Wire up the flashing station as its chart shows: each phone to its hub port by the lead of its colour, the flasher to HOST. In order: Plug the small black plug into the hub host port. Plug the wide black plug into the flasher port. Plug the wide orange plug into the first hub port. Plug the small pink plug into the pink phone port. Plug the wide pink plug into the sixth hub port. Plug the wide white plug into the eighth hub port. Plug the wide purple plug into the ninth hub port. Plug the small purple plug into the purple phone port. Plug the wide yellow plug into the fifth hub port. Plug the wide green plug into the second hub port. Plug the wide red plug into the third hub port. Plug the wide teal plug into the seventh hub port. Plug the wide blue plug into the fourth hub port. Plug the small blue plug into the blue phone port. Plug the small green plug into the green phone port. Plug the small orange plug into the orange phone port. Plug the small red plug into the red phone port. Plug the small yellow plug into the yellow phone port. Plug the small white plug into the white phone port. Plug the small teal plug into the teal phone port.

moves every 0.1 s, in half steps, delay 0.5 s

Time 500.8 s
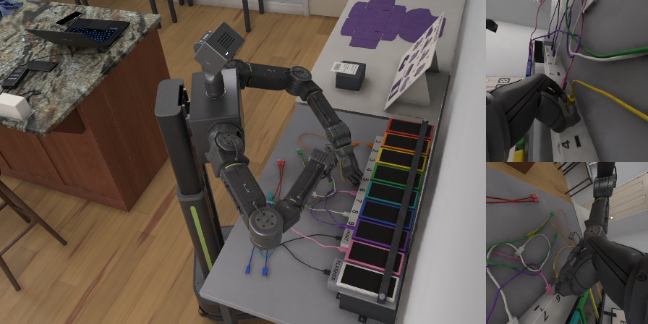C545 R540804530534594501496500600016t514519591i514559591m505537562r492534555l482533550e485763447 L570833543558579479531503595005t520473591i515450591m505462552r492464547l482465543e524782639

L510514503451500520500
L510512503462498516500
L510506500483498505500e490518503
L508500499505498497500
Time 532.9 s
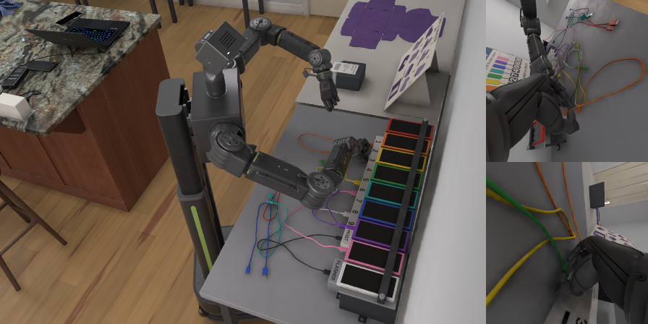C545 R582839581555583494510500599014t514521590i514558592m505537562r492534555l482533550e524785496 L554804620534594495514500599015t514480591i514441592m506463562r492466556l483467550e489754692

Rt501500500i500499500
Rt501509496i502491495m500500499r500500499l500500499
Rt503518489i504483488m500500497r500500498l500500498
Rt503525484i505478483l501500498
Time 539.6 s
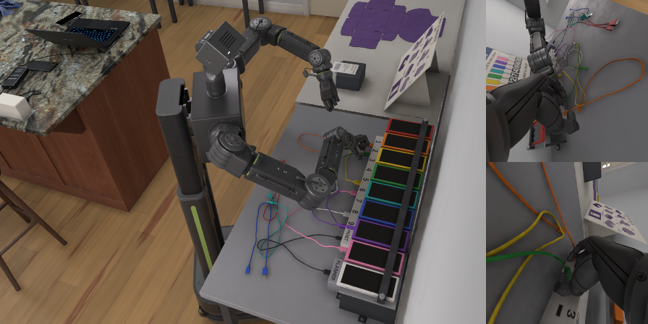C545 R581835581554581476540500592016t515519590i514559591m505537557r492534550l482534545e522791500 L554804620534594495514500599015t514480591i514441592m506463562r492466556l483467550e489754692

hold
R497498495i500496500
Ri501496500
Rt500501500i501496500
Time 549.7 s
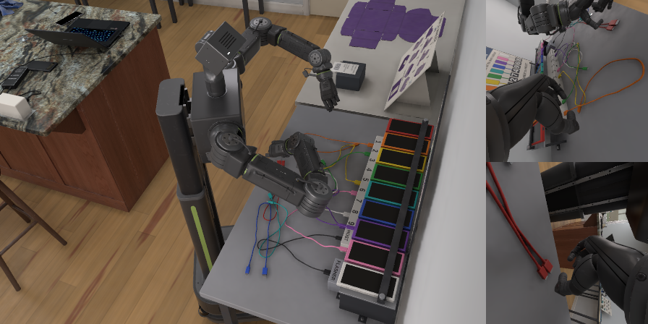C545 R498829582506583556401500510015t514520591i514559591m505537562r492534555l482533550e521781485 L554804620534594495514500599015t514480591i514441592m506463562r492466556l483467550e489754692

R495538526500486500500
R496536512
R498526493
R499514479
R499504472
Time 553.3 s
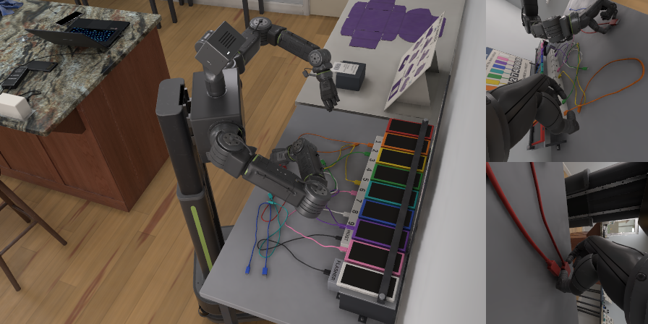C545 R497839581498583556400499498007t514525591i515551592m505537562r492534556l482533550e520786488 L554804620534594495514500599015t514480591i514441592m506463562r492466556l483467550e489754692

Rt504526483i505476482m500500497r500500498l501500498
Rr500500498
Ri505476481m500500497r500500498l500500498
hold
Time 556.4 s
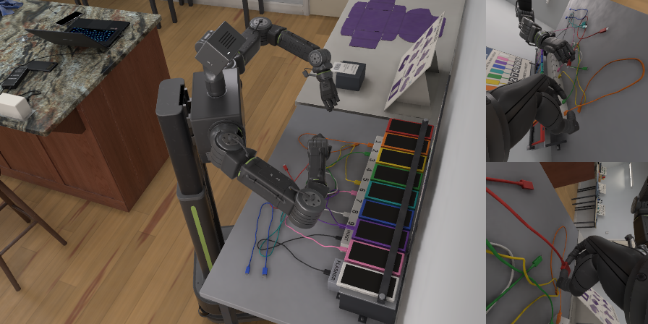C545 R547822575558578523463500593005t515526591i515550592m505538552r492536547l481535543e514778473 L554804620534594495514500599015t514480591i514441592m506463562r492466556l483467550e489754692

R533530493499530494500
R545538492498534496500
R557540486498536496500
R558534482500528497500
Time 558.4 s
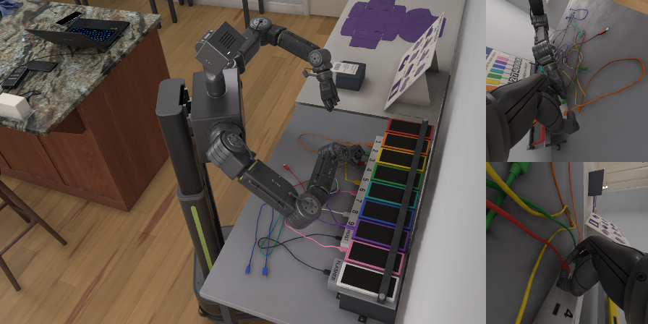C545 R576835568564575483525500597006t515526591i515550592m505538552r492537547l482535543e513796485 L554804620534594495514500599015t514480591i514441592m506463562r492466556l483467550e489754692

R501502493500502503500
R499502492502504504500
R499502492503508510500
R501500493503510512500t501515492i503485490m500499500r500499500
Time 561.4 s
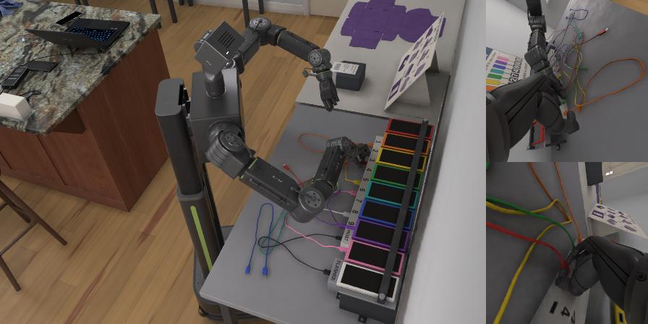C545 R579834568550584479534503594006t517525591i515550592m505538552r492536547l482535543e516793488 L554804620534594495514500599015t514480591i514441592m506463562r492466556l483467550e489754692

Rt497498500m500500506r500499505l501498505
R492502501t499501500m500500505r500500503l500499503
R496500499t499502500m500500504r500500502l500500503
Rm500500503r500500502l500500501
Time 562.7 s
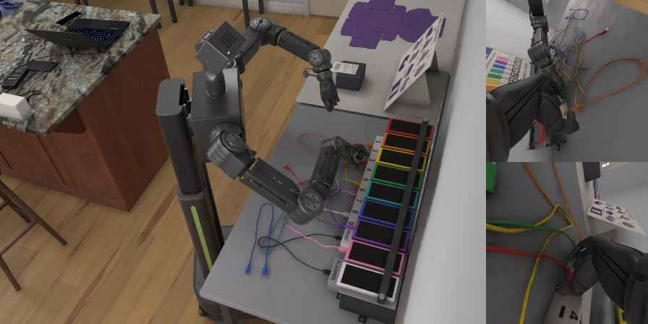C545 R575835569550584478540500592013t514522591i514557592m505537562r492534555l482533550e515795489 L554804620534594495514500599015t514480591i514441592m506463562r492466556l483467550e489754692

Rt501503500i501494500
Rt501503500i501494499
Rt500504500
R500496500t500504499
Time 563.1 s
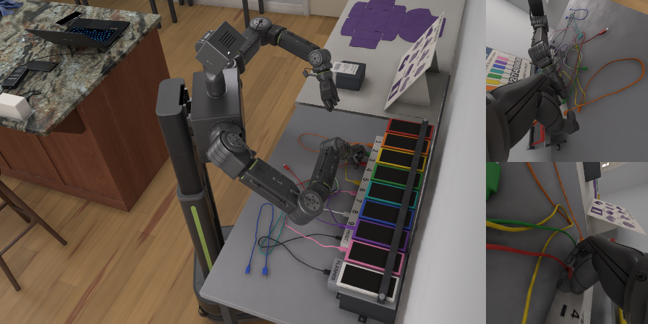C545 R575836568550584478540500592006t514525591i515550592m505537562r492534555l482532550e514795489 L554804620534594495514500599015t514480591i514441592m506463562r492466556l483467550e489754692

R502494501t500504498i500496498
R506492502t501510494i502490493m500500498r500500498l501501498
R508490499t502516491i504485489m500500497
R511492496t502516490i504484488r500500497
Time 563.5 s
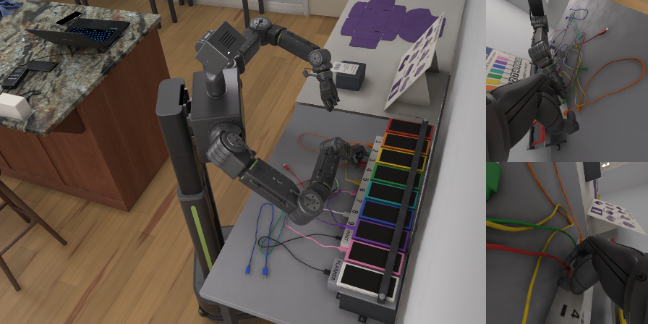C545 R575836568550584478540500592000t515528591i516544592m505537562r492534555l482532550e514795489 L554804620534594495514500599015t514480591i514441592m506463562r492466556l483467550e489754692

R512494494m500500497l500500498
R513500493r500500498
R513506493i503486490m500500497r500500498l500500498
R515508491r500500498l501500498
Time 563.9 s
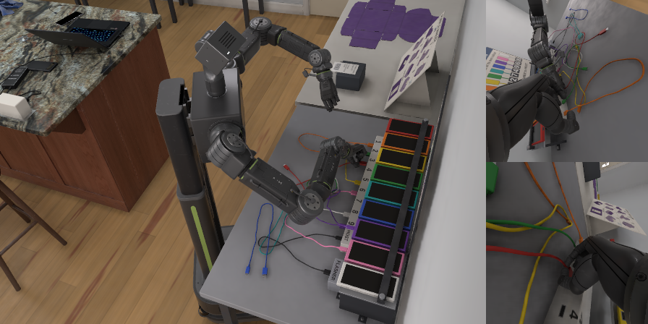C545 R576835569550584478540500592000t515530590i516543591m505537561r492534554l482533549e515795489 L554804620534594495514500599015t514480591i514441592m506463562r492466556l483467550e489754692

R516508490
R517502488t501516492m500500498r500500498l500500498
R517496488
hold
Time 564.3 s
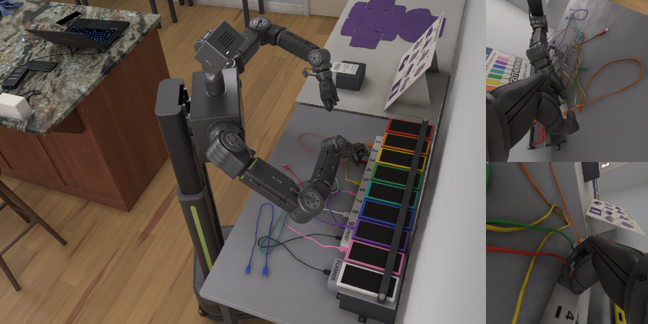C545 R576834569550584478540500592000t516530589i516541590m505537558r492534552l482533547e515795489 L554804620534594495514500599015t514480591i514441592m506463562r492466556l483467550e489754692

R509496489m500501498r500501498l500501499
hold
hold
R504500495i503487491
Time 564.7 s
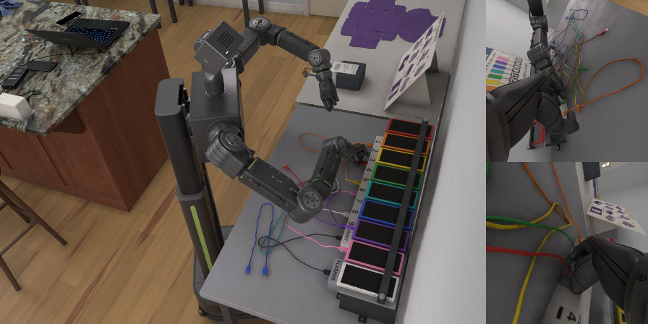C545 R577835569550584478540500592000t516530589i517541590m505537555r492534550l482533545e515795489 L554804620534594495514500599015t514480591i514441592m506463562r492466556l483467550e489754692

R498500499t499510495i501493495m500499502r499500501l500500501
R497500500500500500500t498499501i499506501m500500505r500499503l500499503
R494496501t498492502i498515502m500498507r500499506l501498504
R485482506t498490503i498516502m500499507l500499505
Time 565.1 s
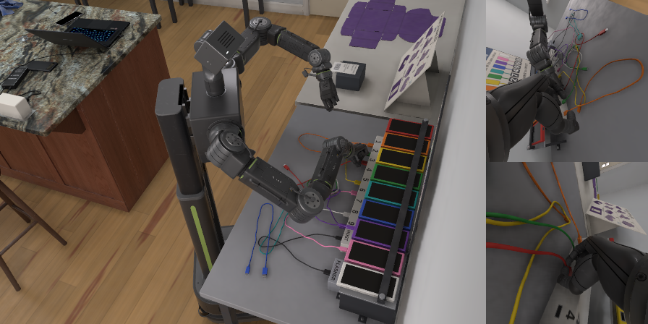C545 R577835569550584478540500592000t516530589i517541589m505538553r492535548l482534544e515795489 L554804620534594495514500599015t514480591i514441592m506463562r492466556l483467550e489754692

R473464509500498500500t498490502i498514501m500500505
R453438501502486501500t499495500i499505500r500500503
R437416489500472503500t500499499i499500500r500500502
R425398469501452506500t500501499i500498500
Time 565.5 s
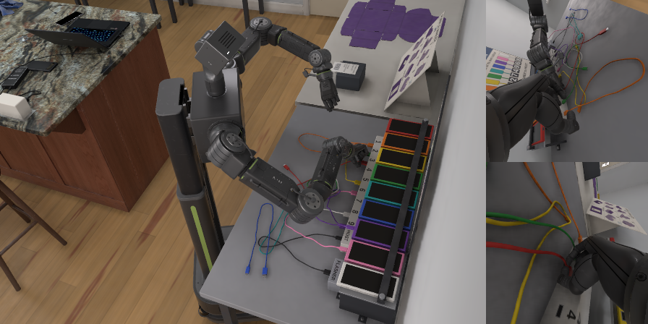C545 R577835569550584478540500592000t516529589i516547590m505537557r492534551l482533546e515795489 L554804619534594495514500599015t514480591i514441592m506463562r492466556l483467550e489754692

R413390452502434507500
R395408436501422508500t500501500
R380434423500414510500
R367474416500414510500
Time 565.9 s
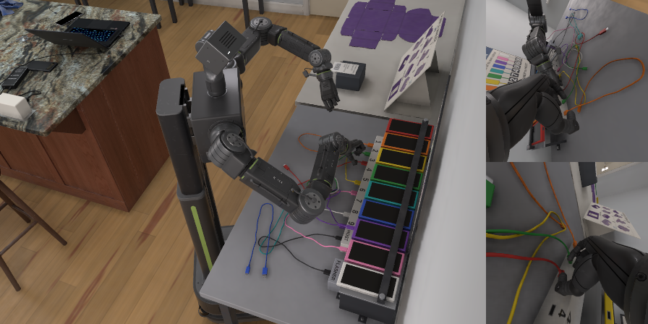C545 R571827569551584481534500594015t514520591i514559591m505537562r492533555l482533549e515792486 L554804620534594495514500599015t514480591i514441592m506463562r492466556l483467550e489754692

R363504412500416510500
R361524411500418510500
R360532413499418512500
R362538414497418510500
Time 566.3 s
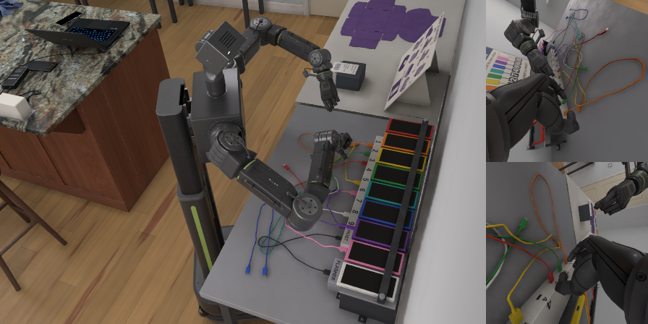C545 R555812561551586502494501600013t514521591i514557591m505537562r492534555l482533550e510778468 L554804620534594495514500599015t514480591i514441592m506463562r492466556l483467550e489754692

R366546418495418509500
R378558425494424508500
R397566437495430506500
R421562451495444506500
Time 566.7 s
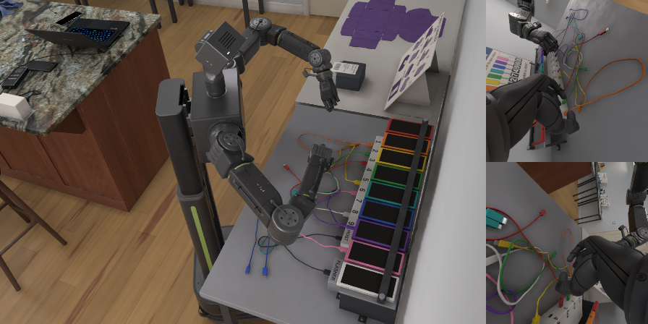C545 R532814547541588523449501586013t514521591i514557591m505537562r492534555l482533550e494772453 L554804619534594495514500599015t514480591i514441592m506463562r492466556l483467550e489754692

R445550467496460505500
R468530480498476503500
hold
hold
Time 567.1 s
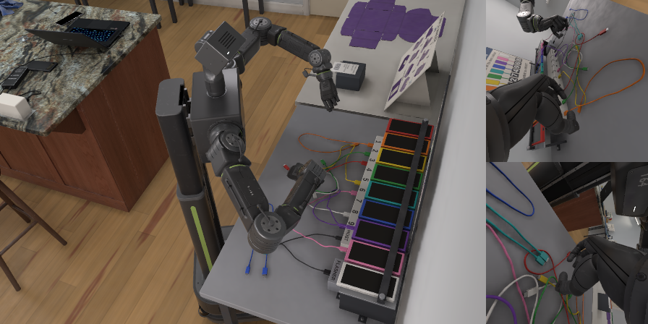C545 R512823535525590535417501556013t514521591i514557591m505537562r492534555l482533550e483769448 L554804619534594495514500599015t514480591i514441592m506463562r492466556l483467550e489754692

hold
hold
R498528499
R498552499
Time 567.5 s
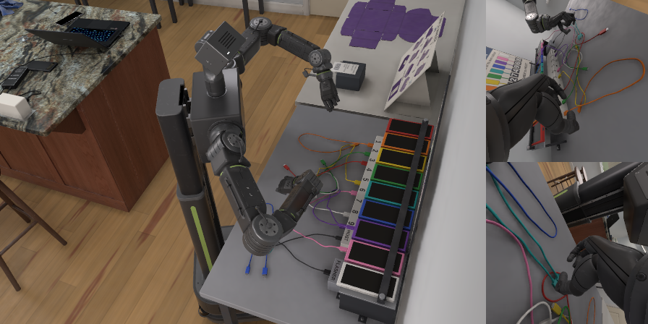C545 R505829530517591538409500541013t514521591i514557591m505537562r492534555l482533550e481770447 L554804619534594495514500599015t514480591i514441592m506463562r492466556l483467550e489754692

R498562499
R497554500e511518509
R498534499
hold
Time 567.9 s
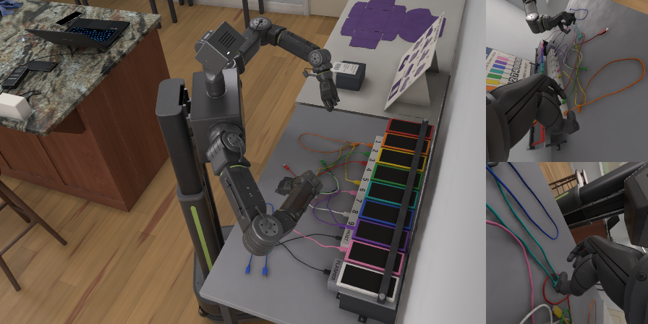C545 R505830530516591538408500540013t514521591i514557591m505537562r492534555l482533550e481771447 L554804619534594495514500599015t514480591i514441592m506463562r492466556l483467550e489754692

hold
hold
hold
Rt500502500i500498501
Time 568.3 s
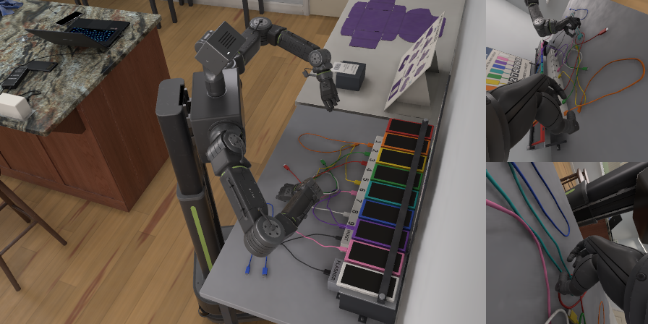C545 R505839530516591538408500540013t514521591i514557591m505537562r492534555l482533550e483774449 L554804619534594495514500599015t514480591i514441592m506463562r492466556l483467550e489754692

Rt501504500i501496501
R498500499
Rt501504500i501496500
Ri500496500
Rt500502500i500496500
Rt500502500i500496501
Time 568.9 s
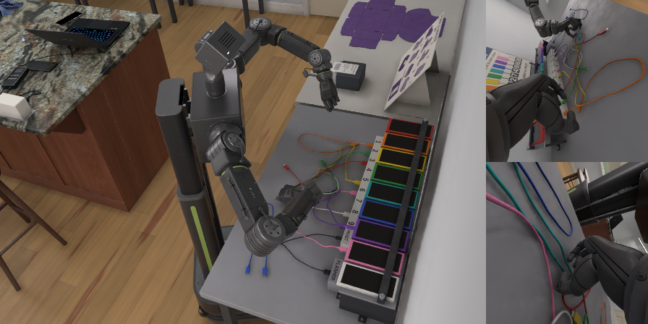C545 R505840530516591537408500540012t514522590i514557591m505537562r492534555l482533550e483774449 L554804620534594495514500599015t514480591i514441592m506463562r492466556l483467550e489754692

Ri500496501
Rt500502501i500496501
Rt500503500i501496500
Rt500504500i501496500
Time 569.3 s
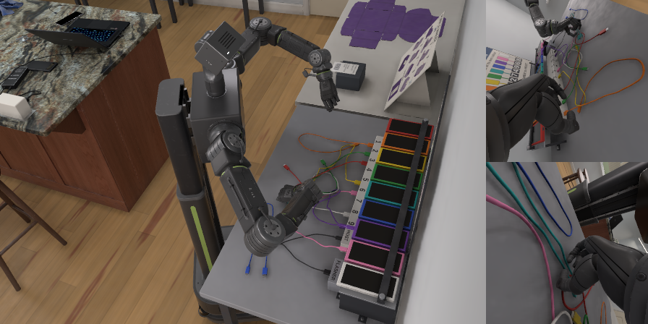C545 R504840530516591537408500540006t515526590i515552591m505537562r492534555l482533550e483774449 L554804619534594495514500599015t514480591i514441592m506463562r492466556l483467550e489754692

Rt500504500i500496500
Rt500504500i500496500
Rt500504500i500496500
Rt500502499i500498499
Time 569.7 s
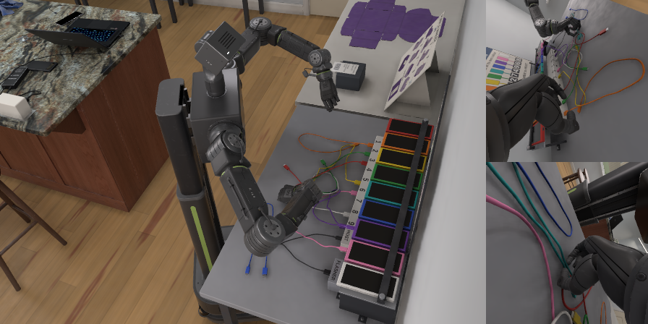C545 R504840530516591537408500540002t515528591i515548591m505537562r492534555l482533550e483774449 L554804619534594495514500599015t514480591i514441592m506463562r492466556l483467550e489754692

R499502502t501505497i501495497m500500498r500500498l501500499
Rt501508495i501492495m500500497l501500498
Rt501509496r500500497
Rm500500497l500500498
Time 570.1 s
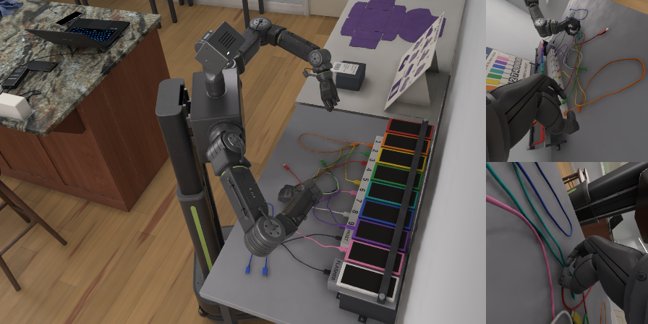C545 R504839530516591537408500540000t514530591i516546592m505537562r492534555l482533550e483774449 L554804619534594495514500599015t514480591i514441592m506463562r492466556l483467550e489754692

Rr500500498l500500498
Rm500500497r500500498
Rr500500498l500500498
Rm500500497r500500498
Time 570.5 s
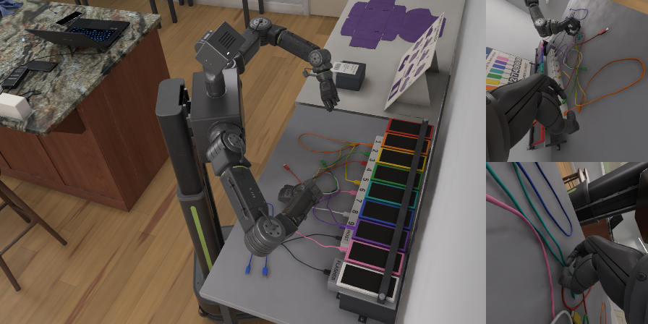C545 R505840530516591537408500540000t514531590i516545591m506537559r492533553l482533547e483774449 L554804619534594495514500599015t514480591i514441592m506463562r492466556l483467550e489754692

Rr500500498l500501498
Rm500500498r500501498
Rm500500498
Rm500501498l500501499
Rr499501499
Rl500501499
hold
Rr500501499
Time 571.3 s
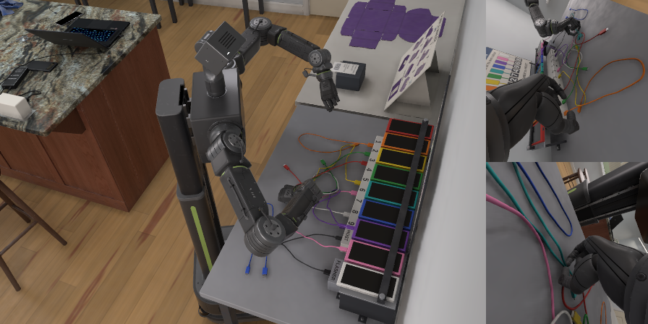C545 R505840530516591537408500540000t514531590i516545591m506537553r492534548l482534544e483774449 L554804619534594495514500599015t514480591i514441592m506463562r492466556l483467550e489754692

hold
Rr500501499
Rt502511494i502490494
Rt502513493i503488493
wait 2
R498498499
R498494499
R499484502
R499472504t501511494i502491495
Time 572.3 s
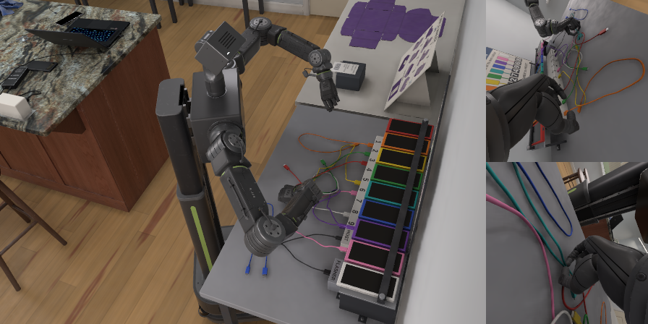C545 R504840530516591537408500540000t515531590i516544591m506538553r492536547l482535543e483774449 L554804619534594495514500599015t514480591i514441592m506463562r492466556l483467550e489754692

R498462506t500508496i501495498
R497454508t500506497
R494452511
R493456512
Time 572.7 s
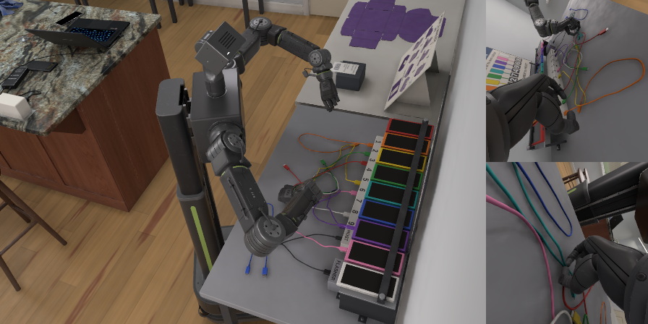C545 R505839530516591537408500540000t515531591i516543590m506538553r492536547l482535543e482774448 L554804619534594495514500599015t514480591i514441592m506463562r492466556l483467550e489754692

R491466511
Rt500507497
hold
hold
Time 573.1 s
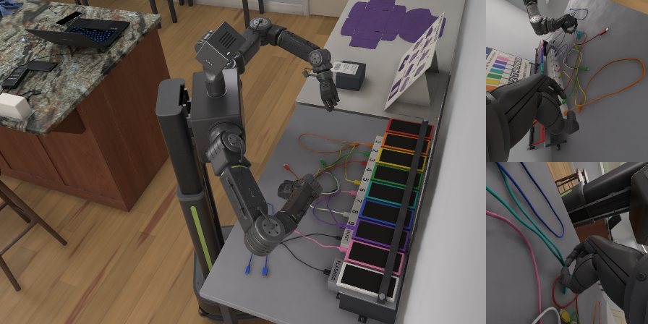C545 R504832531517591537408500540000t515531591i516543591m506538553r492536547l482535543e482771448 L554804619534594495514500599015t514480591i514441592m506463562r492466556l483467550e489754692

hold
hold
hold
hold
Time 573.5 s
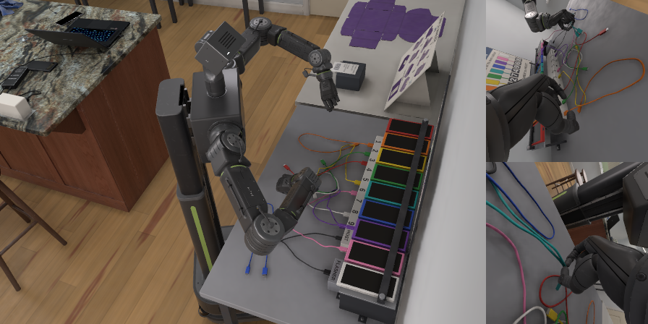C545 R504828533516591537408500540000t515531591i516543591m506538553r492536547l482535543e483771448 L554804619534594495514500599015t514480591i514441592m506463562r492466556l483467550e489754692

R486492512500496500500
R473486522500492500500
R458486533500486500500
R452494539500484500500
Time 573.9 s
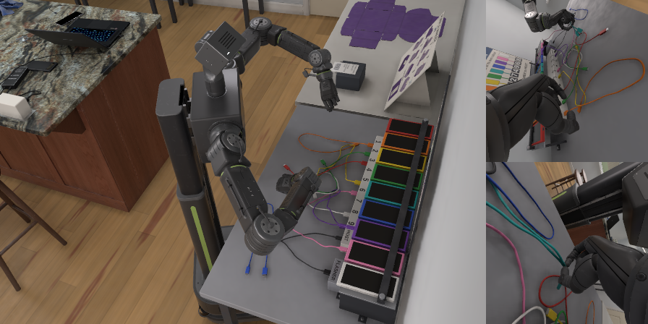C545 R504828533516591537408500540000t515531591i516543591m506538553r492536547l482535543e483771448 L554804619534594495514500599015t514480591i514441592m506463562r492466556l483467550e489754692

R451506540500482500500
R452518536500480500500
R457528525502484501500
R466536511503488500500
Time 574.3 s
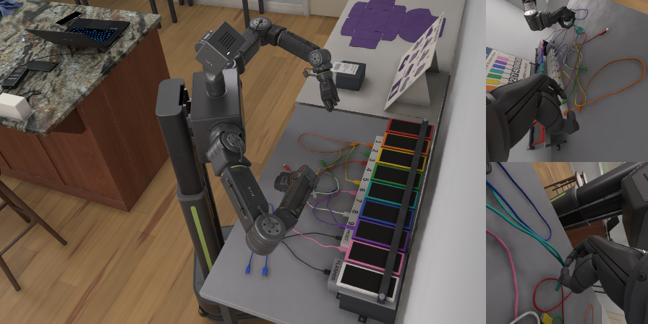C545 R500826535515591538407500537000t515531591i516543591m506538553r492536547l482535543e484772449 L554804619534594495514500599015t514480591i514441592m506463562r492466556l483467550e489754692

R474540497
R481540488504496498500
R485538483
R488536483504500498500
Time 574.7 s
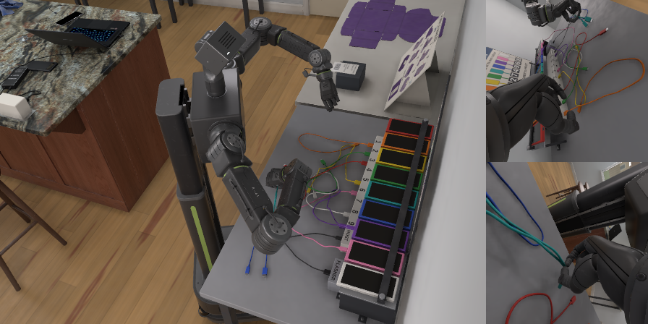C545 R493829542511591539404500527000t515531591i516543591m506538553r492536547l482535543e488777452 L554804619534594495514500599015t514480591i514441592m506463562r492466556l483467550e489754692

R491526488503500500500
hold
hold
hold
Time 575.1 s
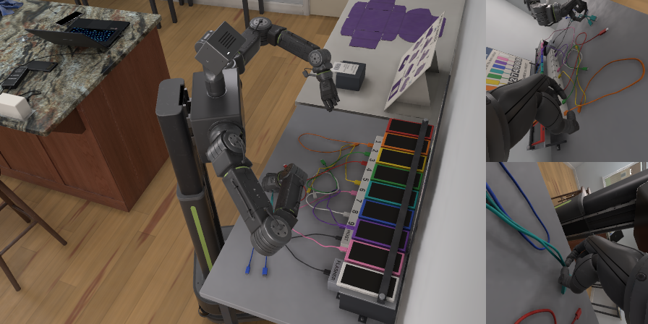C545 R489835541510590541403500524000t515531591i516543591m506538553r492536547l482535543e486779452 L554804619534594495514500599015t514480591i514441592m506463562r492466556l483467550e489754692

hold
R500502500t500505497i500497498m500500501r500500501
Rt500499499i499504500m500499504r500499503l500500502
R497504500t499491500i498513500m500497506r500498507l501497504
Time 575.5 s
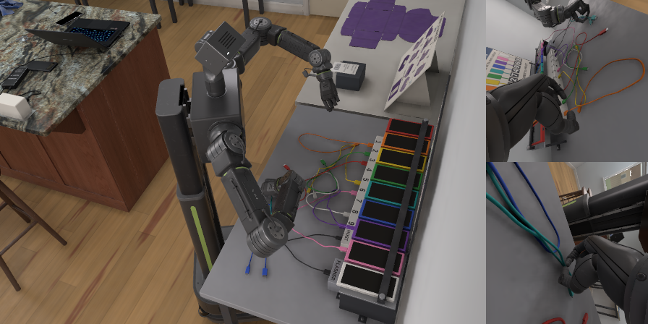C545 R488839539510590543403500524000t515531591i516543591m506538553r492536547l482535543e484779451 L554804619534594495514500599015t514480591i514441592m506463562r492466556l483467550e489754692

R497502500t499488500i498515501m500498506r500499505l501498506
Rm500500506
Rr500500502l500500503
hold
Rr500500502
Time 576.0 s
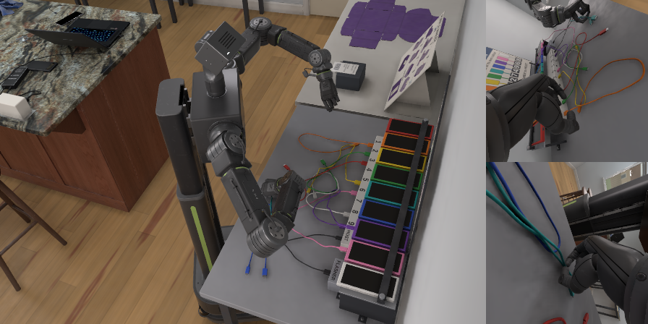C545 R488839539510590543403500524000t515531591i516545591m506537555r492535549l482535544e484779451 L554804619534594495514500599015t514480591i514441592m506463562r492466556l483467550e489754692

hold
R498496499r500500501
R499482502
R501466508501500498500
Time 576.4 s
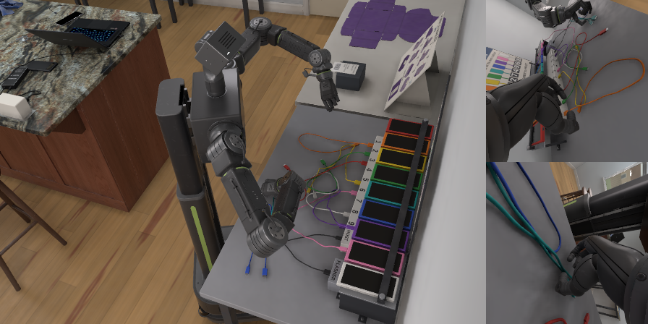C545 R488839539510590543403500524015t514520591i514559592m506536562r492534554l482533549e484779451 L554804619534594495514500599015t514480591i514441592m506463562r492466556l483467550e489754692

R503460528507492498500e525498510
R504464549515484497500
R506470563521478496500
R506476566522478497500
R504482549517484498500
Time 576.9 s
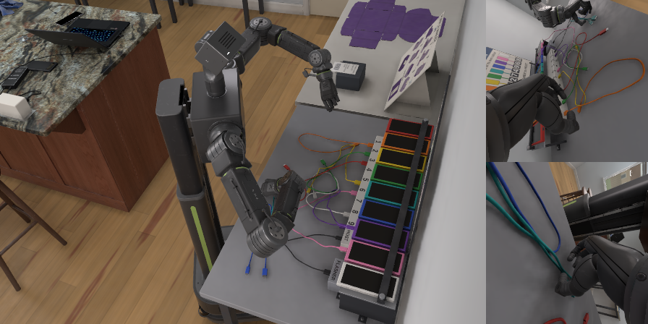C545 R488838539510590542403500524016t514519591i514559592m506537562r492534555l482533550e484778451 L554804619534594495514500599015t514480591i514441592m506463562r492466556l483467550e489754692

hold
hold
hold
hold
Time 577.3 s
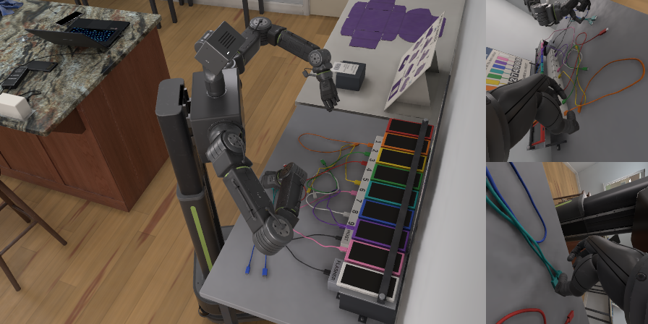C545 R489832547508586550401500515016t514519591i514559592m506537562r492534555l482533550e492782456 L554804619534594495514500599015t514480591i514441592m506463562r492466556l483467550e489753692

hold
R499512512
R499524524
R497532533501498498500
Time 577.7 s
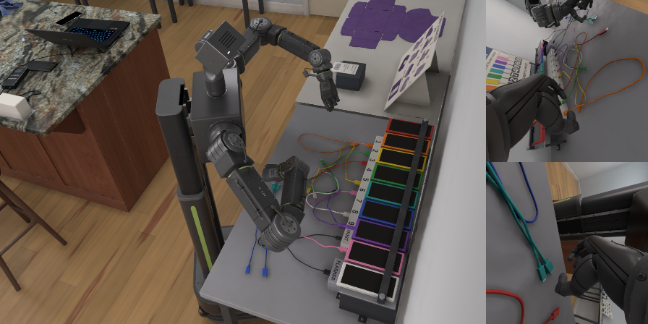C545 R490830552505583555400500510016t514519591i514559592m506537562r492534555l482533550e494783458 L554804619534594495514500599015t514480591i514441592m506463562r492466556l483467550e489753692

R497534536
R497534526
R497534510500498500500
R497526490
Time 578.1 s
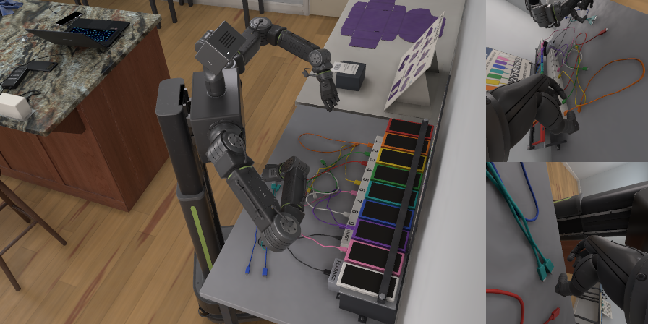C545 R490832554505583555401499510016t514519591i514559592m506537562r492534555l482533550e495785459 L554804619534594495514500599015t514480591i514441592m506463562r492466556l483467550e489753692

R495514473
R496506463
R494502462
R497502472t501500500
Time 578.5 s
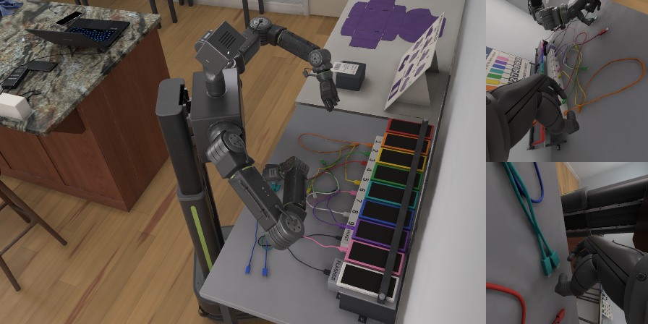C545 R490838559505583556400500509016t514519591i514559592m506537562r492534555l482533550e497790463 L554804620534594495514500599015t514480591i514441592m506463562r492466556l483467550e489753692

hold
R498502493
hold
Rt501501500
